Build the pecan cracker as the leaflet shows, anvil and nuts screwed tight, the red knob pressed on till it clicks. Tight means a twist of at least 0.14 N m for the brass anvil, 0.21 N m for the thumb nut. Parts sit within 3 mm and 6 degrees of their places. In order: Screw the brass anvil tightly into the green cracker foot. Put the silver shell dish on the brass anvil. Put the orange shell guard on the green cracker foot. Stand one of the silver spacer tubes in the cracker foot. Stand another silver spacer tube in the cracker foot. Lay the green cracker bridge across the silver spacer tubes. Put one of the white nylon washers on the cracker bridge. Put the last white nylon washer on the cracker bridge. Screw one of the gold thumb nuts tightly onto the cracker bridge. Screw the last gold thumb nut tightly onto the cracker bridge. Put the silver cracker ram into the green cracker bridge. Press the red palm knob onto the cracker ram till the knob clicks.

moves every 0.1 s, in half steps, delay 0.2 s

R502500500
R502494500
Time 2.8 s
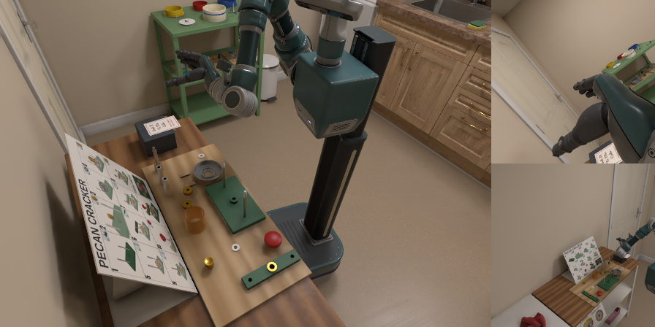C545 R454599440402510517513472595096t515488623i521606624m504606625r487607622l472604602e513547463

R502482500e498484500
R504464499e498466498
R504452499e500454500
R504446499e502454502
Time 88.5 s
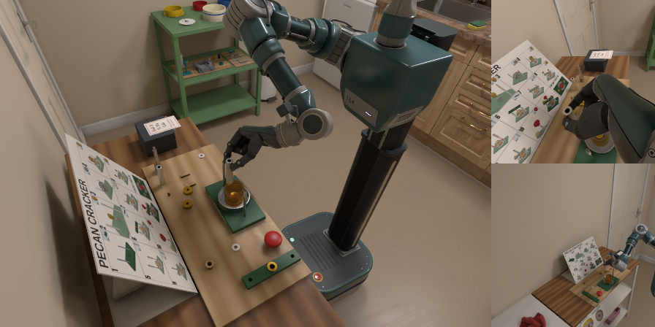C545 R497628379437563454441500580006t515531624i516559625m506544565r490542557l478541552e505561439

R509534497e490536488
R500520502
hold
hold
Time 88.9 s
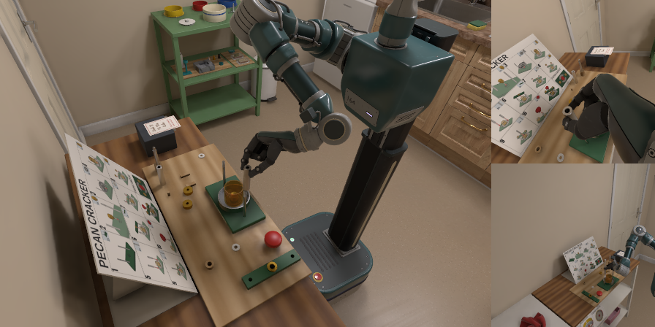C545 R505631375439563452437499578006t515531624i516559625m506544565r490542557l478541552e508563433

hold
hold
R500502502498500500500t502508498e499494504
R499504504496500497500e501490506
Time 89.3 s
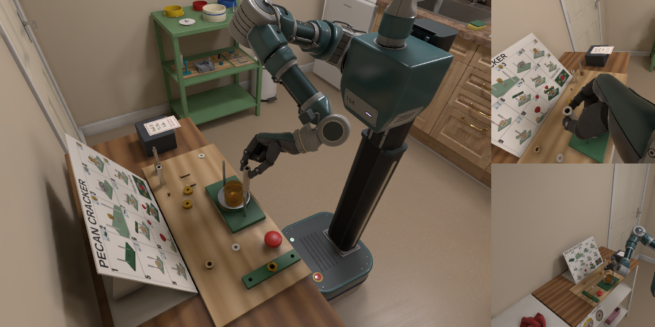C545 R505631376439563452437499578006t515531624i516559625m506544565r490542557l478541552e508564433

R499504506494500497500e499492508
R499504508
R499508504
R502512502498500500500
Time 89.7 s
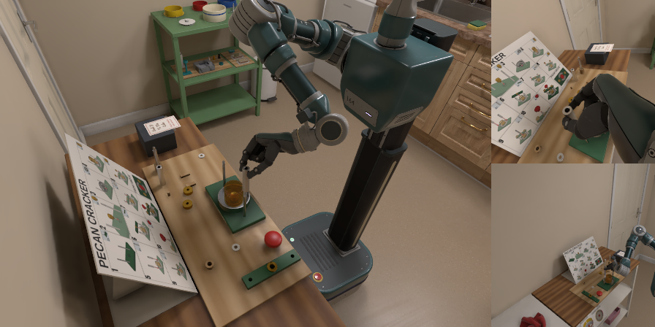C545 R504632376440563450437502578006t516531624i516559625m506544565r490542557l478541552e508562434

R502510498
R502510500
R502508500
R504508501
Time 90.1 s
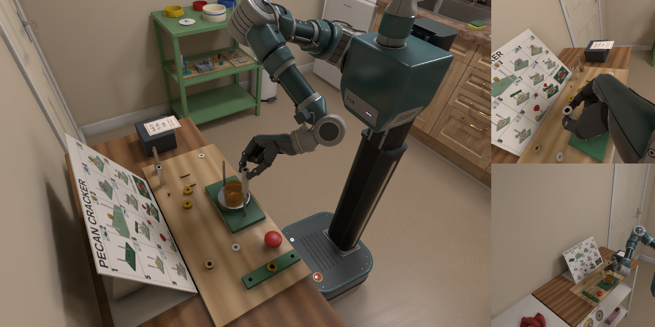C545 R504634377441562449437503578006t516531624i516559625m506544565r490542557l478541552e507563434

hold
Rt499507498
hold
hold
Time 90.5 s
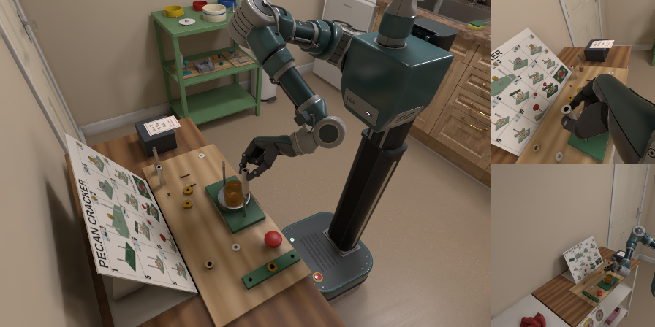C545 R504635377440562449437503578006t518531624i516559625m506544565r490542557l478541552e507564434

R502496498
R502490498
R502490500504500503500e500500502
R504490501507500505500e498508498
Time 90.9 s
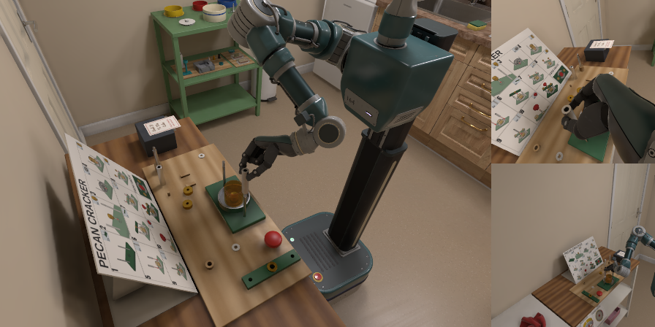C545 R504635377441562449437503578006t517531624i516559625m506544565r490542557l478541552e507564434

hold
hold
hold
R504500501498500500500
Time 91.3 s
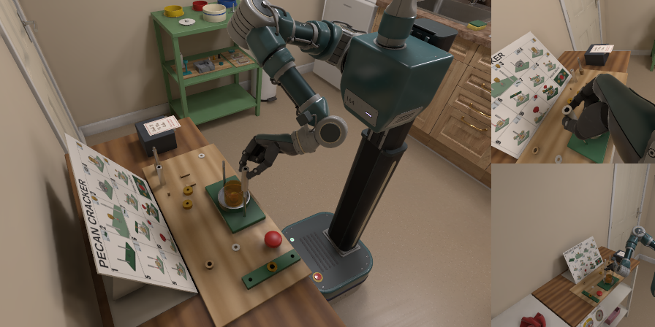C545 R504634377439563451437500578006t516531624i516559625m506544565r490542557l478541552e507565434

R504502501e504490499
R504504501498500498500e504490499
R504504501
R502506500
R502508500e492518501
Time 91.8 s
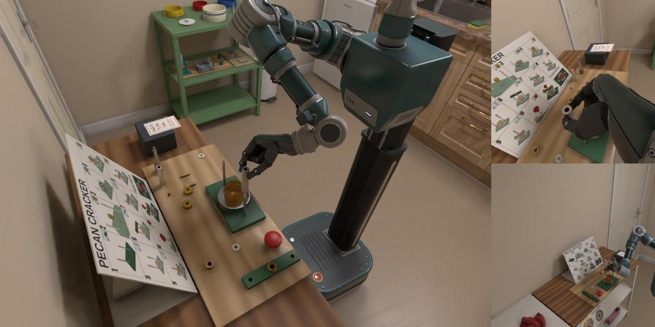C545 R504634377440562450437501578006t516531624i516559625m506544565r490542557l478541552e508563433

R502508500e489520502
R502508500
hold
hold
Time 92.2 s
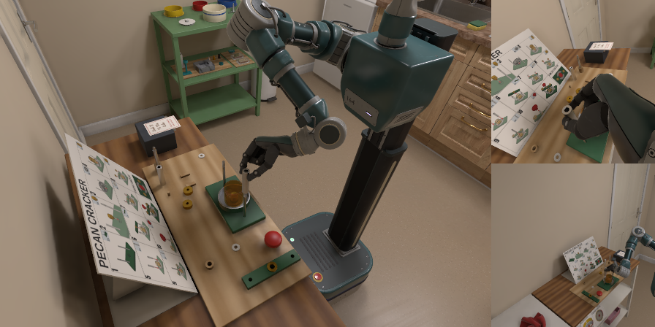C545 R504636377440563451437501578006t516531624i516559625m506544565r490542557l478541552e506566433

hold
hold
R502522500e490530498
R502546500e483558495
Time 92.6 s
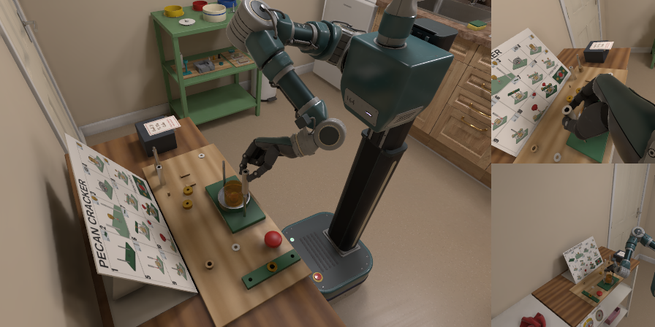C545 R504636377440563450437501578006t516531624i516559625m506544565r490542557l478541552e506567433

R500560500e481570494
R500560500e487566492
R502562500t499507498e489566494
R504562501e493570495
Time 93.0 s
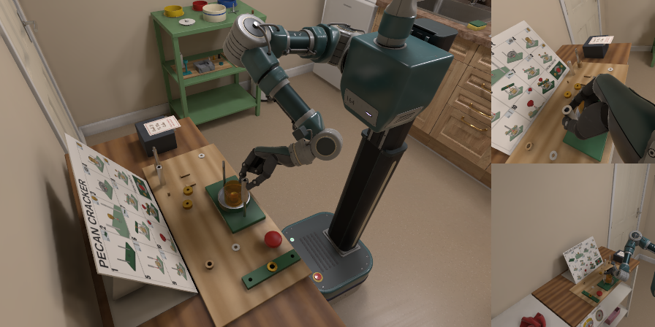C545 R504645377440563451437501578006t516531624i516559625m506544565r490542557l478541552e504576432

R504558501e494562497
R502552500e496554499
R502540500e498540500
R502528500e500528498
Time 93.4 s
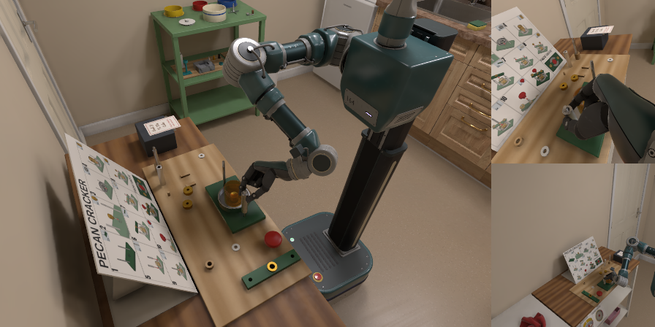C545 R504658377440563450437501578006t515531624i516559625m506544565r490542557l478541552e502589431

R502512500
hold
hold
Rt500503499i500497499
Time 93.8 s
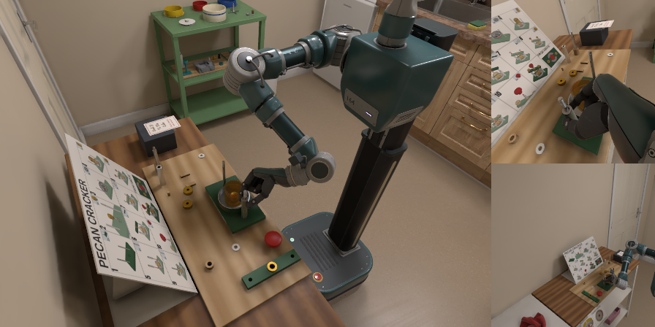C545 R504663377440563450437501578006t516531624i516559625m506544565r490542557l478541552e502595431

Rt499500500i500500501
Rt500499500i500501500
Rt500499500i500502500
Rt500498500i500502499
Rt500497500i500503500
Rt500495500i500507500m500499503r500499502l500499502
Rt500497500i499506500m500499505r500499504l500499504
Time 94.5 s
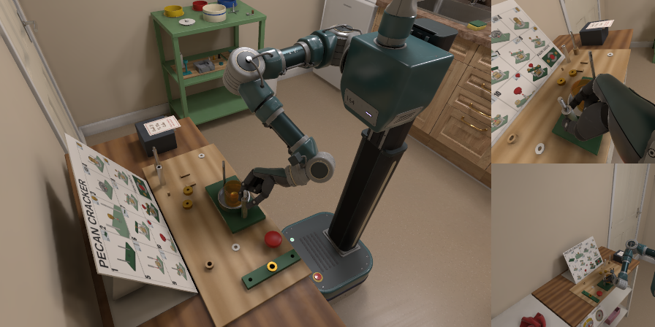C545 R504663377440563450437501578010t515529624i516562625m506544565r490542557l478541552e502595431

Rl500499503
hold
Rm500500502r500500502l501500502
Rm500500502
Rm500500502r500500502
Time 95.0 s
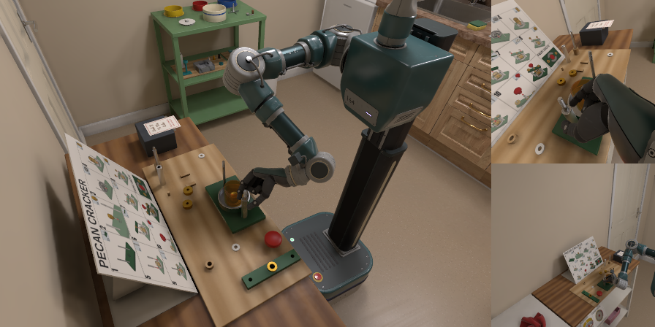C545 R504663377440563450437501578016t515525624i515568625m506543570r490541562l478540556e502595431

Rm500500502r500500502l500500502
Rm500500502r500500502
R511490506t500498500i500502500m500500502r500500502
R525476519m500500502l501500501
R537462529t500499500i500501500m500501502r500499501e500476502
R543456534e508450491
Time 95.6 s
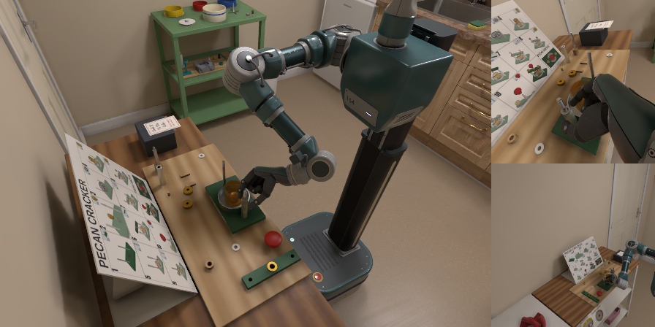C545 R505662378440563450437501578017t515524624i515570625m506543573r490541565l478540559e502595431

R529442530e511428494
R506428523e511408508
R471438527500504500500e507398528
R436466539500506500500e497412550
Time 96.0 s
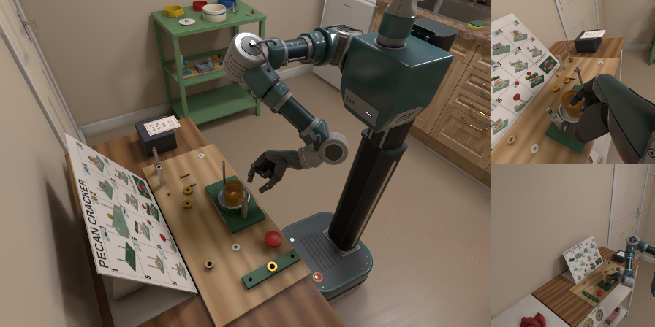C545 R511649385440563450437501577019t515524624i515570625m506544574r490540566l479539559e503581431

R414490547500506500500e484448568
R406498550502506500500e468484586
R405498552502508500500e467498590
R407498552502508502500
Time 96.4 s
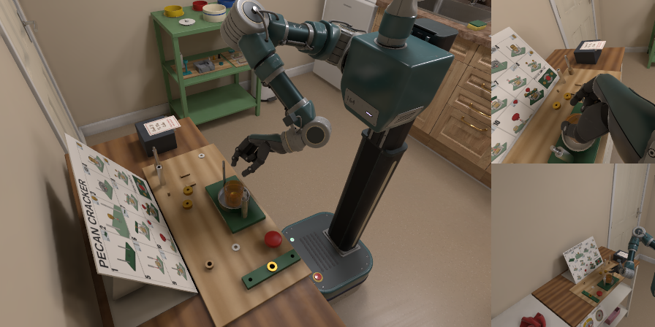C545 R498645392438563452440501580019t515524624i515570625m506544574r490540566l479539559e502569440

R410496549500506502500
R410498549500506502500
R408498548500508500500
R408498550502508500500
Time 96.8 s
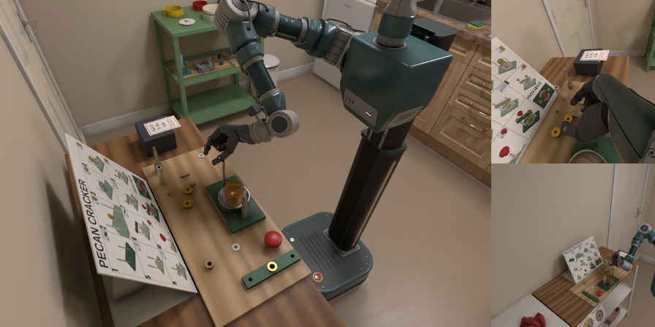C545 R477645403436563456444501583019t515524624i515570625m506544574r490540566l479539559e496567458

R410502549502506502500e489522573
R414512547502506502500e487540573
R428536536500506500500e488546545
R455564512e487550504
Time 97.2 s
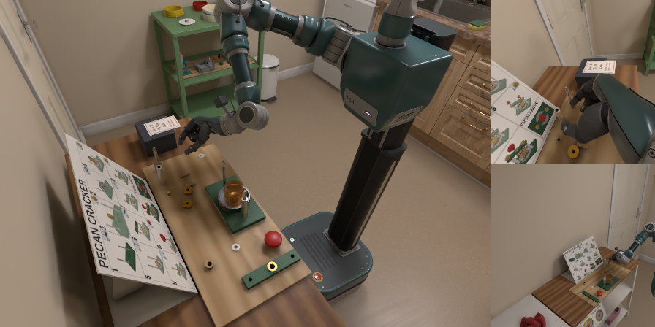C545 R458646413434563459448500585019t515524624i515570625m506544574r490540566l479539559e494568473

R473570491
R475556479
R479530484
R491512492
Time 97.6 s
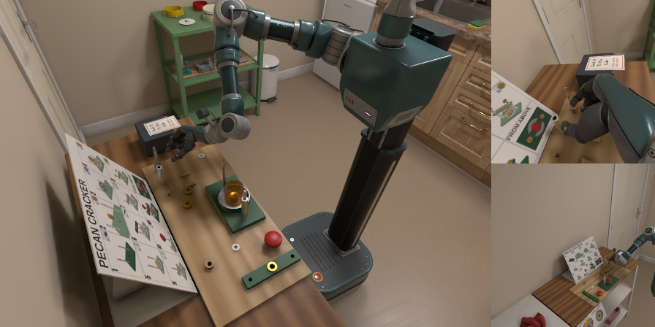C545 R447658415433563461449500586018t515524624i515570625m506544574r490540566l479539559e492578476

R500500498
hold
hold
hold
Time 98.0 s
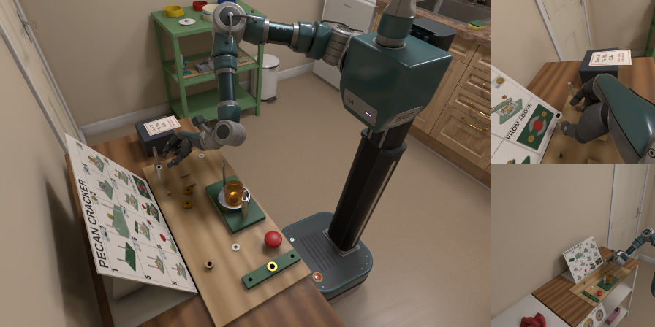C545 R445660414433563460449500586018t515524624i515570625m506544574r490540566l479539559e491581474

hold
hold
R502496498
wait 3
R492514490
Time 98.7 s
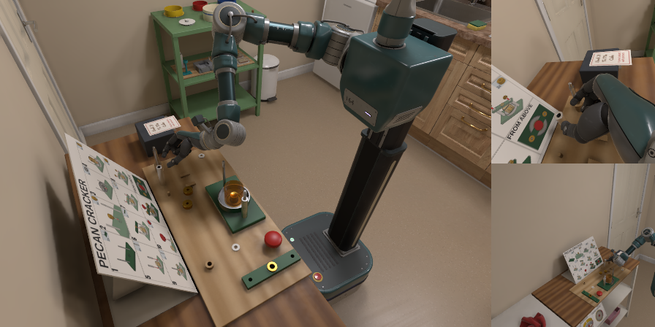C545 R445660414433563460449500586018t515524624i515570625m506544574r490540566l479539559e491581473

R481528482
R477532480502500500500
R479522482
R488512490
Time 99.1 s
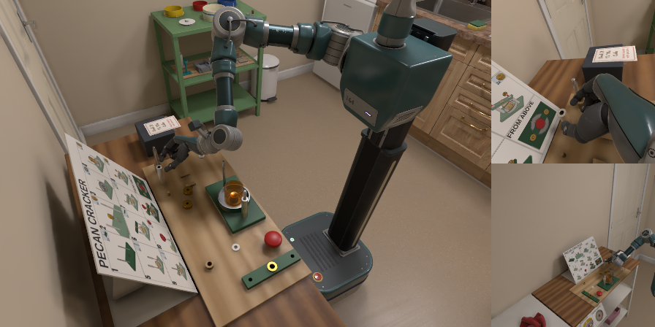C545 R442664411433563460449500586018t515524624i515570625m506544574r490540566l479539559e491584471

hold
hold
hold
hold
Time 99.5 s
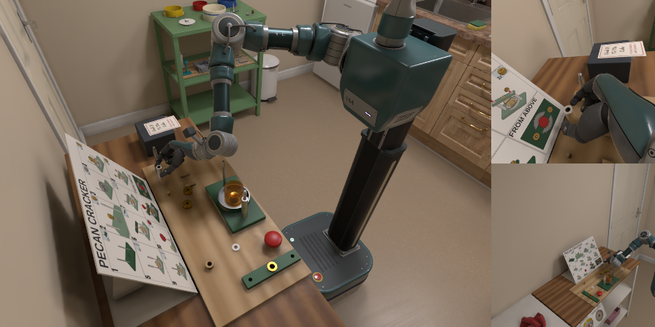C545 R439666410433563461449500586018t515524624i515570625m506544574r490540566l479539559e491586468

hold
Rt500504500i500496500
hold
Rt500504500i500496500
Rt500503500i500495500
Rt500503500
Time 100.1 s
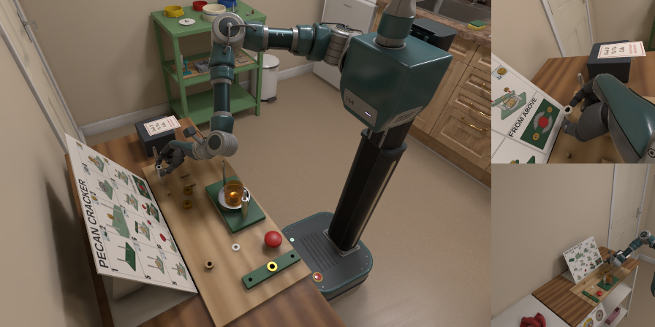C545 R439666410433563461449500586014t515527624i515567625m506544574r490540566l479539559e491586468

Rt500503500i500495500
Rt499503500i500495500
Rt499503500i500495500
Rt500499500i500499500
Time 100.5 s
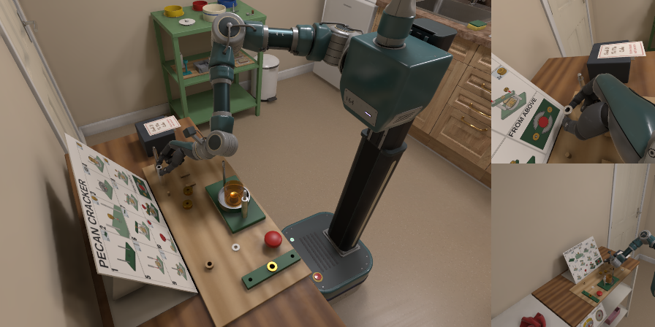C545 R439666410433563461449500586008t516530624i515562625m506544574r490540566l479539559e491586468

Rt501504499i501495498m500500499r500500499l500500499
Rt501507498i501493497m500500497r500500497l500500497
Ri501494498
R504486499t501508498m500500497r500500497
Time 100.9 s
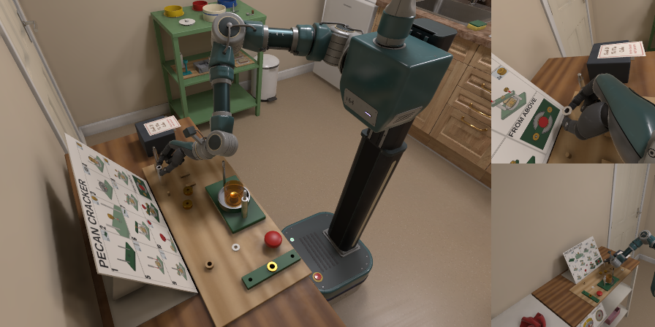C545 R439666410433563461449500586007t515530624i516560625m506544574r490540565l479539559e491586468

R504462499m500500497r500500497l501501498
R511440498m500500497l501501498
R523428498i501494498m500500497r500500497l501501498
R546428494500496500500m500500497r500501497l500500498
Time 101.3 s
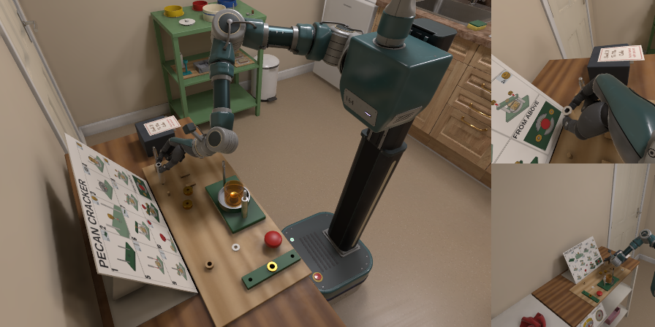C545 R440662410433563461449500586006t516531624i516560625m507544570r490540561l479540556e491584469

R571434491500494502500
R588442487500492502500m500500497l500501498e510458502
R592444486500492500500e511460496
R592444486500492500500r500501499e513460494
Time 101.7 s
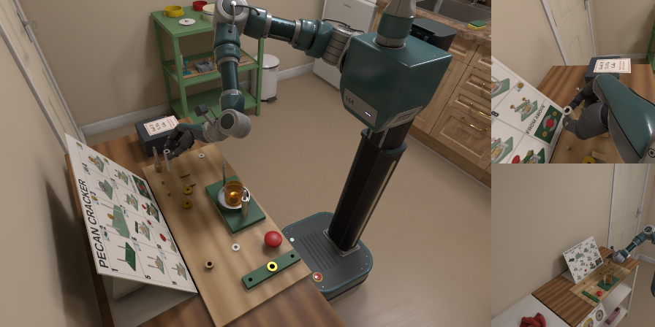C545 R451648409434562459447500585006t516531624i516560625m507544567r490541558l479540553e492575473

R592446486500492500500
R592444486500492500500
R594444487500492500500
R592452486500492500500
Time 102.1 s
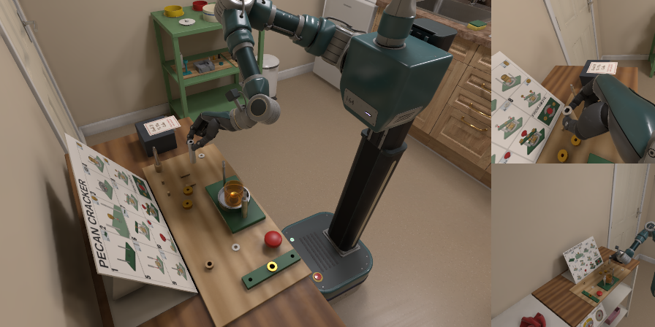C545 R469636406436562455442500581006t516531624i516560625m507544565r490541558l479542552e495567472

R590464486500492500500e516468466
R569488488e518468457
R536520492e511486459
R511534498e501506474
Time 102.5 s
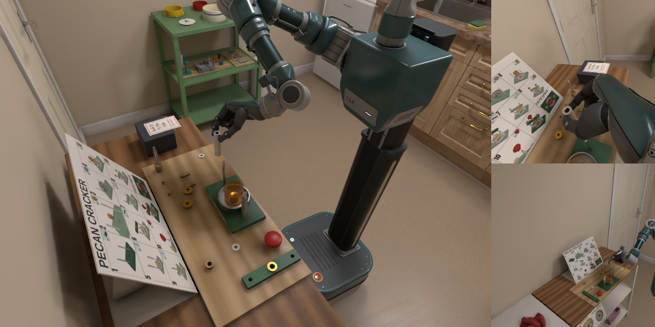C545 R487627404439562451437500578006t516531624i516560625m507544565r490541557l479542552e498560468

R500522500
R502506500500498500500
hold
hold
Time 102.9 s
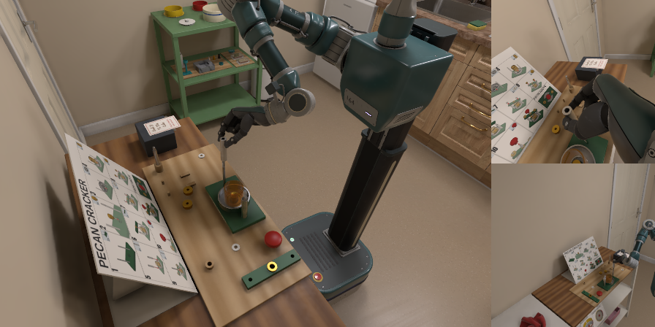C545 R489632404439562451437500578006t516531624i516560625m507544565r490541557l479542552e499559462

R502500498
R500502502
R499502504498500498500
R501502504
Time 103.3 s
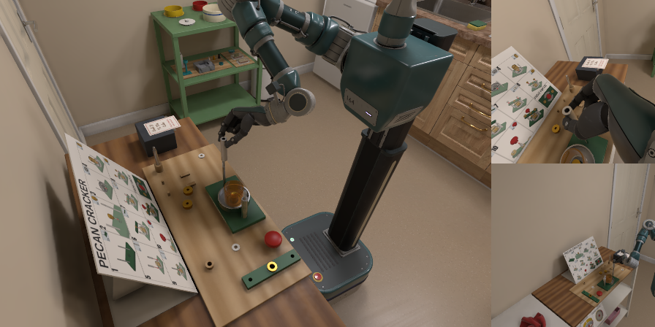C545 R490632404439562451437499577006t516531624i516560625m507544565r490541557l479542552e499559462

R502504502
R502508498
R502510498
R502510498
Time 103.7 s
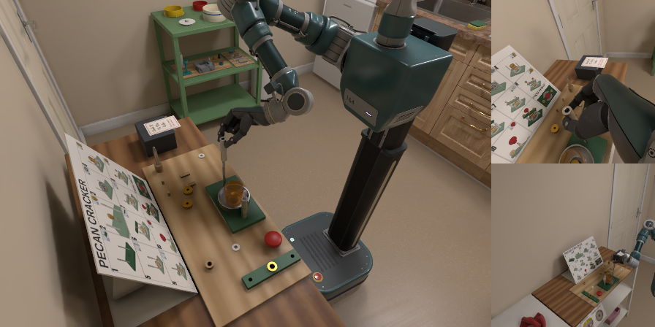C545 R489633405440563450437501577006t516531624i516560625m507544565r490541557l479542552e499559463

R504508501
R504506501
R504504499
hold
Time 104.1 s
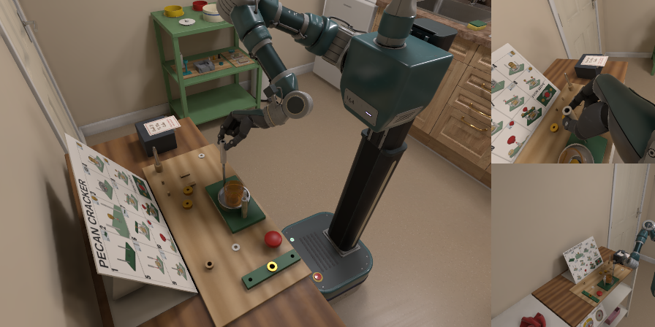C545 R489635405440563450437501577006t516531624i516560625m507544565r490541557l479542552e498561462

hold
hold
R502522500
R502544500
R502558498
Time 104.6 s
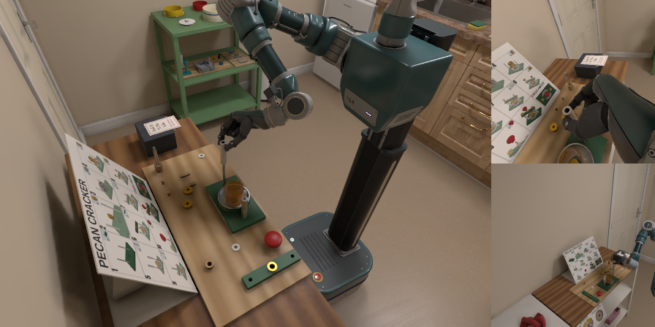C545 R489636405440563450437501577006t516531624i516560625m507544565r490541557l479542552e498561462

R502560498
R504562499
R504560501
R504558501
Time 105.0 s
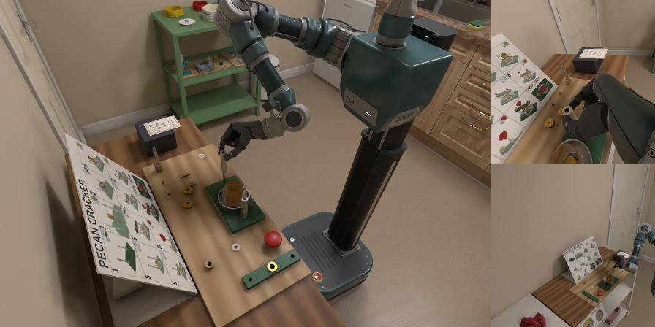C545 R489646405440563450437501577006t516531624i516560625m507544565r490541557l479542552e496569457

R502552498
R502540498
R502526500
R504512501
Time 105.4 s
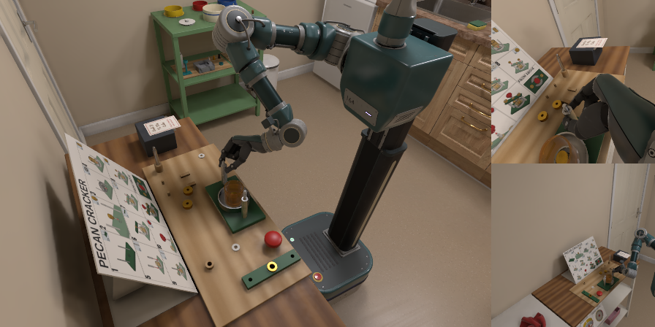C545 R489659405440563450437501577006t516532624i516560625m507544565r490541557l479542552e494578453

hold
hold
Rt501505499i501496499r500501500
Rt500502500i500499500
Rt500499500i500501500r500499500
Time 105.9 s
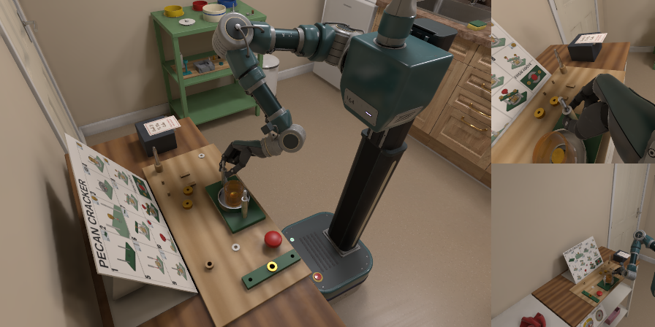C545 R489662405440563450437501577007t516531624i516561625m507544565r490542557l479542552e494581452

Rt500499500i500501500r500499500
Rt500498500i500502500
Rt500497500i500502500
Rt500495500i500505500m500500501r500500501l500499501
Rt499497500i499505500m500499505r500499504l500498503
Ri499504500m500500504l500499503
Rt499499500i499502500m500500504l501498503
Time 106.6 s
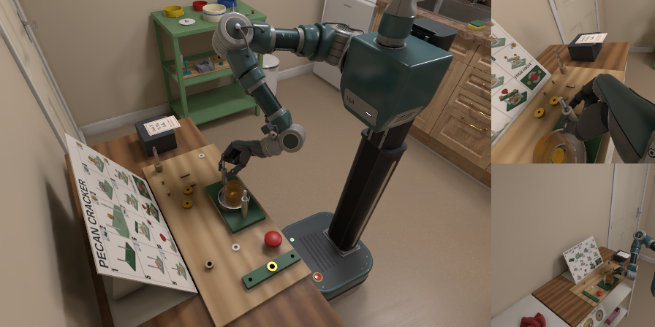C545 R489662405440563450437501577013t516526624i516565625m507544566r490541558l478541553e494581452

R504498501t500499500i500501500m499501504r500500502l501498503
R513488508r500500502l501499503
R523478516m500500502r500500502l500500502
R525472517m500500502r500500502e503480505
